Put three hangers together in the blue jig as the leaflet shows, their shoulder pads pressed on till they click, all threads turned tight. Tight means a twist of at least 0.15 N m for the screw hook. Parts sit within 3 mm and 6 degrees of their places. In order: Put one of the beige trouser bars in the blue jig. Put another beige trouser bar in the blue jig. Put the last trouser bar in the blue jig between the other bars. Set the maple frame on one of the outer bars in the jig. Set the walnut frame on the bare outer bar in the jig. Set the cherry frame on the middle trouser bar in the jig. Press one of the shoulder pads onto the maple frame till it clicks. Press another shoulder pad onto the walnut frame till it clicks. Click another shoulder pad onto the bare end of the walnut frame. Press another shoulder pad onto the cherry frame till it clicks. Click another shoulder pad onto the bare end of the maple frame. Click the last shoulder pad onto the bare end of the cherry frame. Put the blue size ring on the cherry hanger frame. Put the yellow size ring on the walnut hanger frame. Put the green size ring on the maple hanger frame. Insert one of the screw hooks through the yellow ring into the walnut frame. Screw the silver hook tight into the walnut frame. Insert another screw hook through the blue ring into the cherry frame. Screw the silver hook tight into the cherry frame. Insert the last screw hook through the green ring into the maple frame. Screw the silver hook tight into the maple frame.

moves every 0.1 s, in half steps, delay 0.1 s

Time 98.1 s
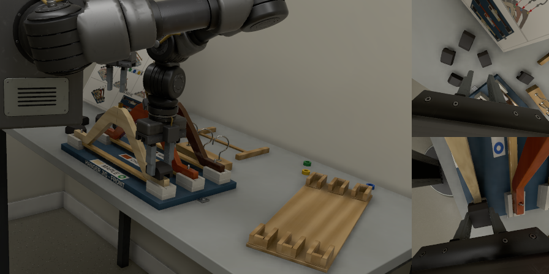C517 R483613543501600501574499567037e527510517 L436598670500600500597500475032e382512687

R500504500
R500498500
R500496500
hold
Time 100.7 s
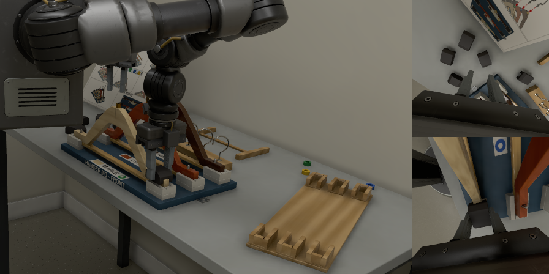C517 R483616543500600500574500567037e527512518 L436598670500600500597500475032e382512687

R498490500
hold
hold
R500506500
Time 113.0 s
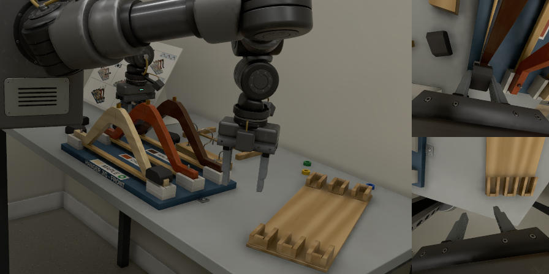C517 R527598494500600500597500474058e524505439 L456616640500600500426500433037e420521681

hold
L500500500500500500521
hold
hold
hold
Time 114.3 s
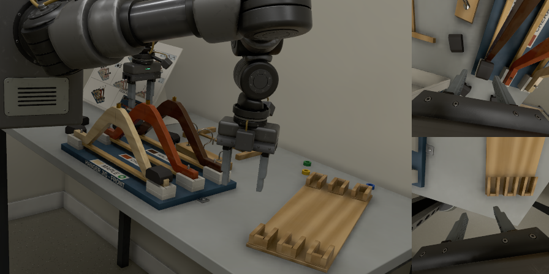C517 R527598494500600500597500474058e524505439 L461600642500600500435500424058e419506678

L599526540500480500500
L580552533500484500500
L553564523500486500500
L526562512502490500500
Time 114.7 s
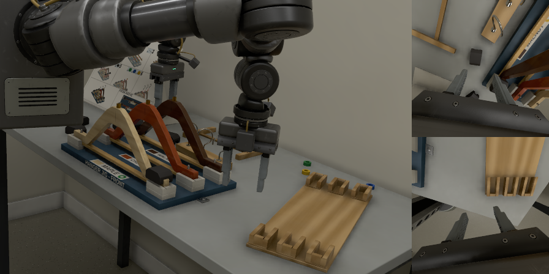C517 R527598494500600500597500474058e524505439 L479602649500600499447499415058e429509674

L510548504502492498500
hold
hold
L498500500
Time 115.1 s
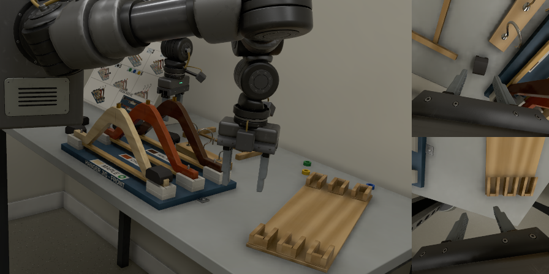C517 R527598494500600500597500474058e524505439 L483611651500600500452500412058e433515673

hold
hold
hold
L500522500
L500544500
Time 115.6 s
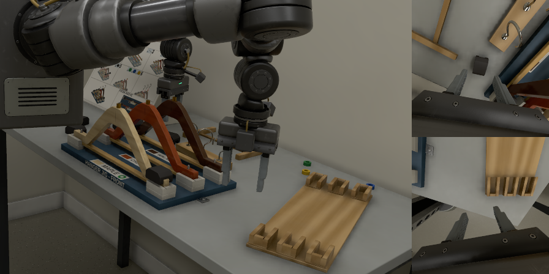C517 R527598494500600500597500474058e524505439 L482611651500600500452500412058e433515673

L500568500
L502572502
L500566500
L500550500
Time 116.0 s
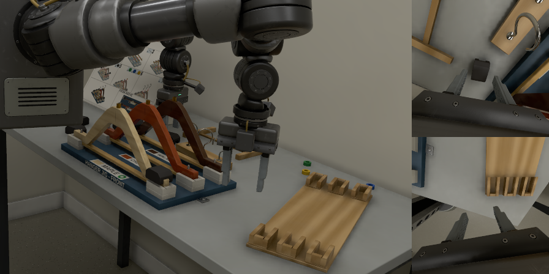C517 R527598494500600500597500474058e524505439 L483622651500600500452500412058e435522673

L498530500
L500512500
hold
hold
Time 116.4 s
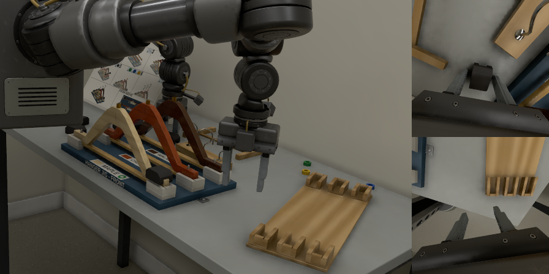C517 R527598494500600500597500474058e524505439 L483629651500600500452500412058e436527672

L500500500500498500460
L500500500500498500460
L500500500500500500460
L498498500500500500460
L498498500500500500462
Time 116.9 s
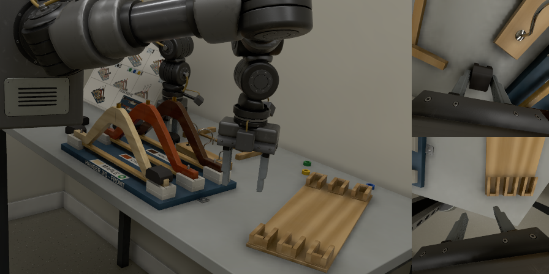C517 R527598494500600500597500474058e524505439 L483629651500600500452500412038e436527672

hold
L500496500
L500478500500502500500
L502454498
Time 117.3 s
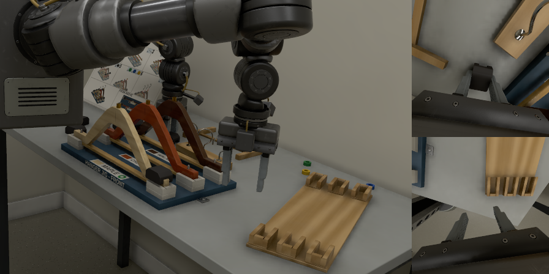C517 R527598494500600500597500474058e524505439 L483629651500600500452500412037e436527673

L505422497500504500500
L508400491500506500500
L515388480500510500500
L523392469500510502500
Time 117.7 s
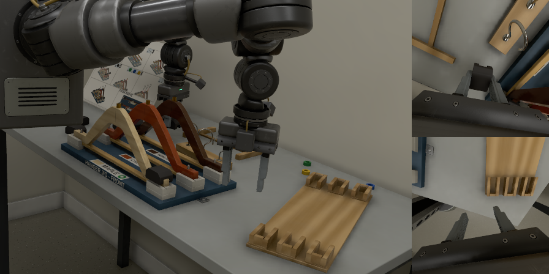C517 R527598494500600500597500474058e524505439 L484613650501600500450501414037e434519673

L540408450500510502500
L555432434500508502500
L568454418500508500500
L575470411500508500500e574466421
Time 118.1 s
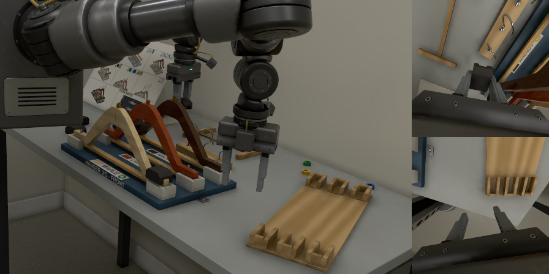C517 R527598494500600500597500474058e524505439 L492597640500600500444500417037e439508667

L578478407500508500500e575464409
L578480405500508500500e572472404
L574480405500508498500e566486407
L569482402500508498500
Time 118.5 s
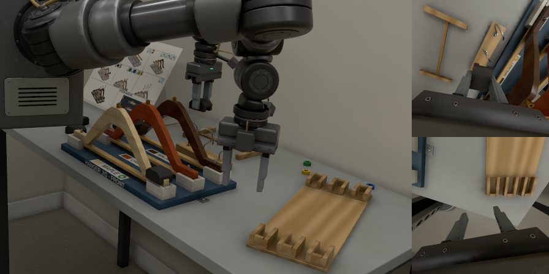C517 R527598494500600500597500474058e524505439 L508592620499600500439500420037e457502646

L553492395500508498500
L537502386498510500500
L519512380500512500500
L509516380500512500500
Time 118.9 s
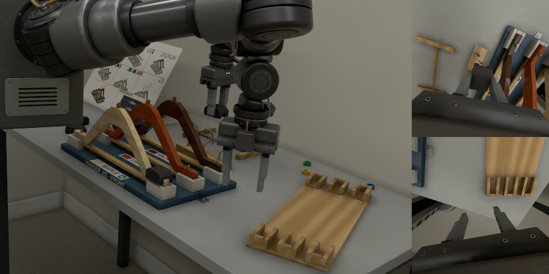C517 R527598494500600500597500474058e524505439 L516592602500600500435500424037e464502633

L501528381500512500500
L500540389498510500500
L499562407498512500500
L499578433500510498500
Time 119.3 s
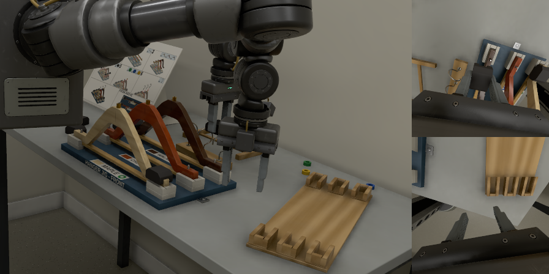C517 R527598494500600500597500474058e524505439 L517598580499600500430500429037e471506618

L500578464500508498500
L498562486
L498534498498502500500
hold
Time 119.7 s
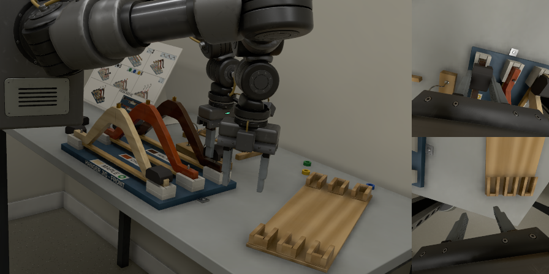C517 R527598494500600500597500474058e524505439 L517611573500600500427500432037e475516611

L500500502500502500500
hold
L500500500
L500502500
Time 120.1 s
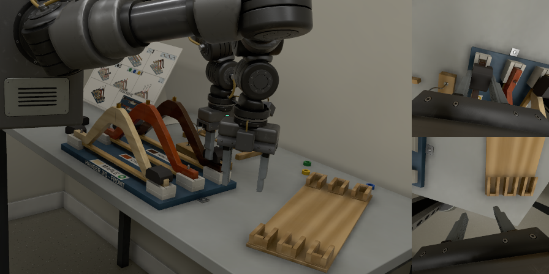C517 R527598494500600500597500474058e524505439 L517612573500600500426500433037e475517611

L499506504
L499508504
L497508504
L498506500
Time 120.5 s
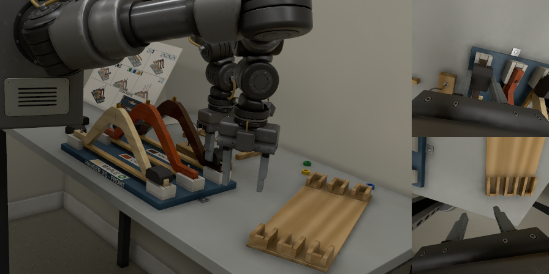C517 R527598494500600500597500474058e524505439 L517613573500600500426500433037e475518611

L498506500
L500508500
L500508500
L500508500
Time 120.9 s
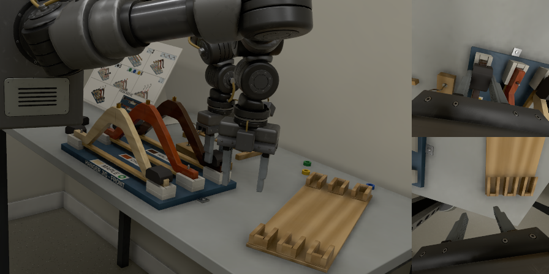C517 R527598494500600500597500474058e524505439 L516614573500600500426500433037e475519611

hold
hold
hold
L500504500
L500510500
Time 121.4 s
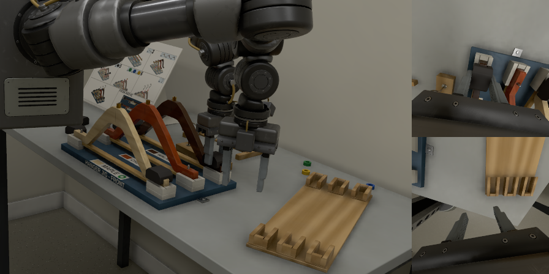C517 R527598494500600500597500474058e524505439 L516615573500600500426500433037e475520611

L500514500
L500514500
L500518500
L500522500
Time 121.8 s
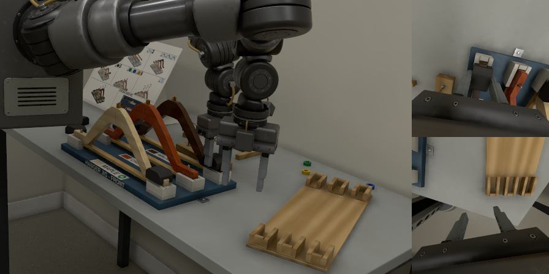C517 R527598494500600500597500474058e524505439 L516616573500600500426500433037e475521611

hold
hold
L500512502
L500502502
L500492502
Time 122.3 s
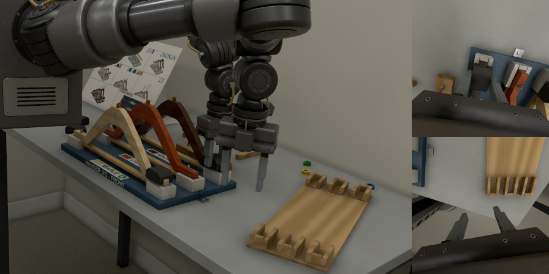C517 R527598494500600500597500474058e524505439 L516617573500600500426500433037e476521610

L500484502
L500484500
hold
hold
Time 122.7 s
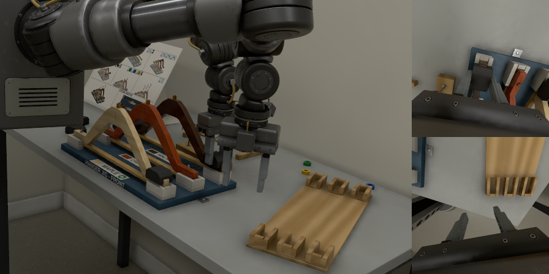C517 R527598494500600500597500474058e524505439 L517615573501600499426500433037e475519612

hold
L498504502
L498508502
L498510502
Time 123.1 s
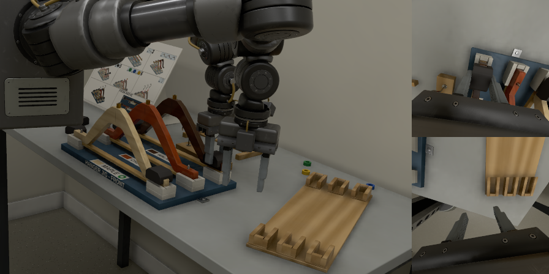C517 R527598494500600500597500474058e524505439 L517615573501600499426500433037e475519612

L498508500
hold
hold
hold
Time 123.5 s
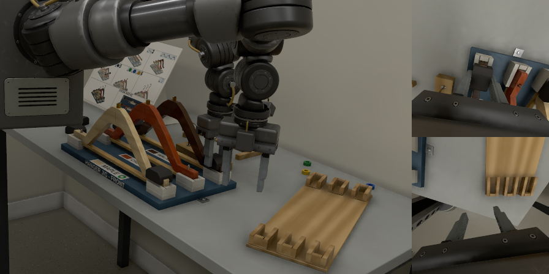C517 R527598494500600500597500474058e524505439 L516617573500600500426500433037e475521611

L500500500500500500521
hold
hold
hold
hold
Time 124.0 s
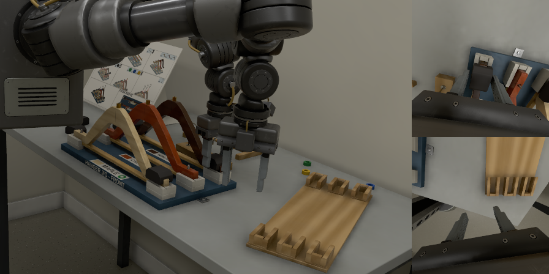C517 R527598494500600500597500474058e524505439 L516617573500600500426500433058e475521611

hold
L500486502
L500466502
L499436504
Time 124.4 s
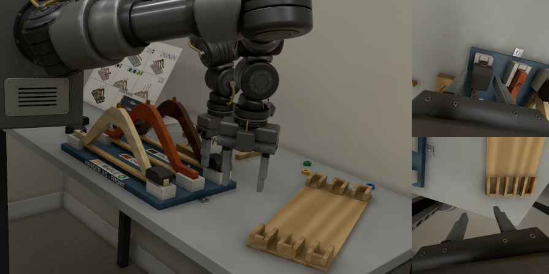C517 R527598494500600500597500474058e524505439 L516615573500600500426500433058e475520611

L497410508500504500500
L498394522500506500500
L497394544500508500500
L495410570500508502500
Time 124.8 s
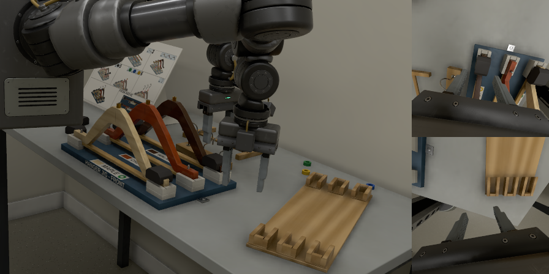C517 R527598494500600500597500474058e524505439 L516598576501600500424501435058e473510613

L493434596500506502500
L488460612500506502500
L485480619
L479490620500506500500
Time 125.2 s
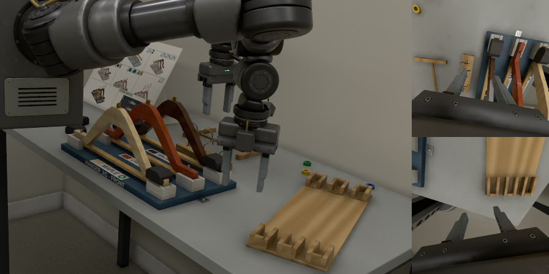C517 R527598494500600500597500474058e524505439 L515587594500600500421500438058e467499625

L469496619500506500500
L455498614500506500500
L442502608500506500500
L428508598500508500500
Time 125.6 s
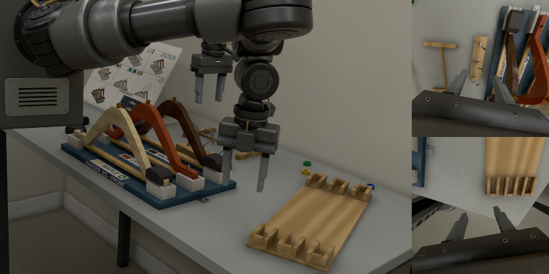C517 R527598494500600500597500474058e524505439 L508586616500600500419500441058e458497642

L417514588502508500500
L406518578502510500500
L403520572500510500500
L402522569500510502500
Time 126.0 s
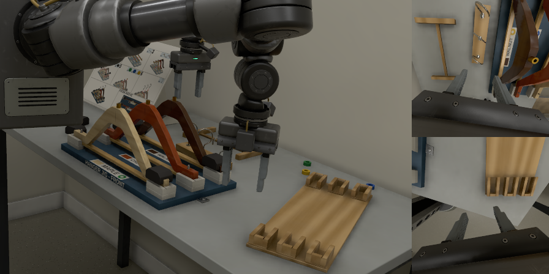C517 R527598494500600500597500474058e524505439 L492589632501600500416501446058e444497658

L401524571500510502500
L402524569500510502500
L403526572500510500500
L405526574500510500500e403516551
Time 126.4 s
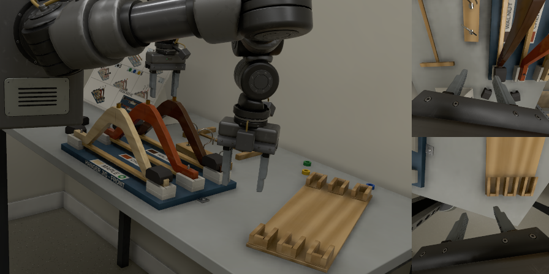C517 R527598494500600500597500474058e524505439 L474593645500600500412500452058e427500672

L405526576500510500500
L407528574500510502500
L409530574502510502500
L413538573502510502500
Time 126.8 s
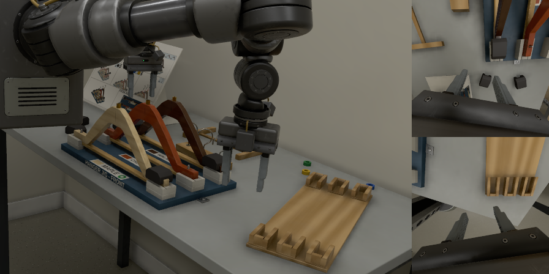C517 R527598494500600500597500474058e524505439 L456598659500600499409500458058e407504682

L418546568500510500500
L437554553500508500500
L460552532
L484540514
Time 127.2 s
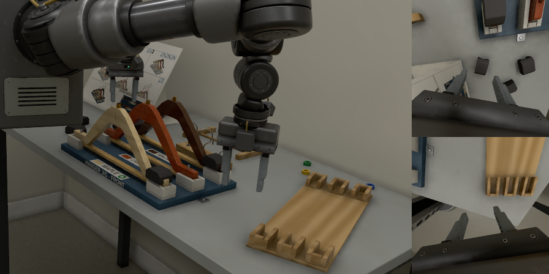C517 R527598494500600500597500474058e524505439 L442607671500600500407500464058e390513687

hold
L500506500
hold
hold
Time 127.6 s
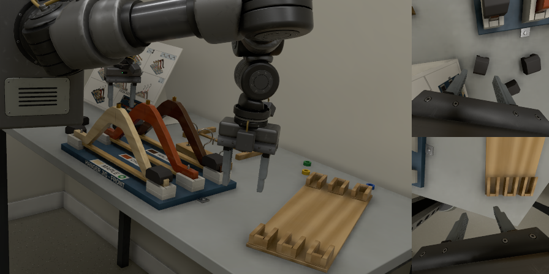C517 R527598494500600500597500474058e524505439 L440611672500600500407500464058e388516688

L500522498e504520503
L503544496e507538505
L501566496
L500572498e512550504
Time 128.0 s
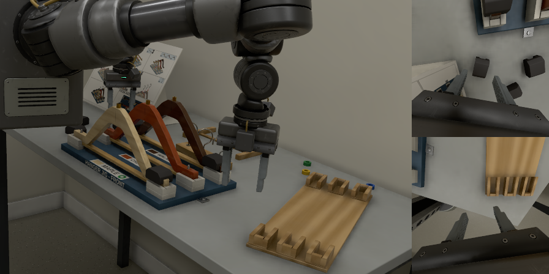C517 R527598494500600500597500474058e524505439 L441616672500600500407500464058e389519688

L498566500e508546503
L500552498e508540501
L500526500
L500512498
